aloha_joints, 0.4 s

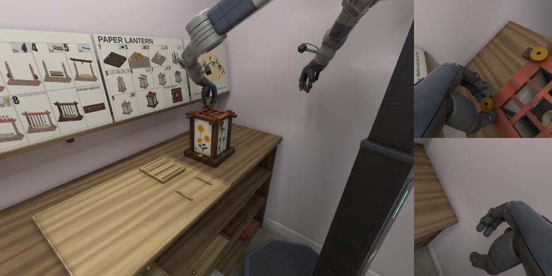R joints -97 76 140 132 -24 -33 -30, 303 -198 328, 0 0 -100, 83 -56 0, 34, tips 15 23 125, 24 71 126, 6 71 125, -10 40 67, -21 39 60. L joints 30 57 -81 41 100 -62 -84, 567 157 233, -1 0 -100, -16 99 0, 20, tips 15 -28 125, 25 -64 126, 7 -63 125, -10 -42 56, -22 -41 51. Torso joints 837. Base. Camera -256 693 498, 76 -49 -41, -53 -85 3
[0.520, 0.994, -1.407, 0.707, 1.749, -1.082, -1.468, 0.21, 0.015, -0.028, 0.125, 0.025, -0.064, 0.126, 0.007, -0.063, 0.125, -0.010, -0.042, 0.056, -0.022, -0.041, 0.051, -1.693, 1.318, 2.435, 2.296, -0.413, -0.574, -0.527, 0.35, 0.015, 0.023, 0.125, 0.024, 0.071, 0.126, 0.006, 0.071, 0.125, -0.010, 0.040, 0.067, -0.021, 0.039, 0.060, 0.837, 0.000, 0.000, 0.000]

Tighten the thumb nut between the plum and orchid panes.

[0.711, 0.967, -1.591, 1.028, 1.509, -0.752, -0.802, 0.36, 0.015, -0.021, 0.125, 0.024, -0.071, 0.126, 0.006, -0.071, 0.125, -0.010, -0.041, 0.060, -0.021, -0.039, 0.056, -1.693, 1.322, 2.432, 2.299, -0.416, -0.575, -0.528, 0.35, 0.015, 0.023, 0.125, 0.024, 0.071, 0.126, 0.006, 0.071, 0.125, -0.010, 0.041, 0.066, -0.021, 0.039, 0.060, 0.836, 0.000, 0.000, 0.000]
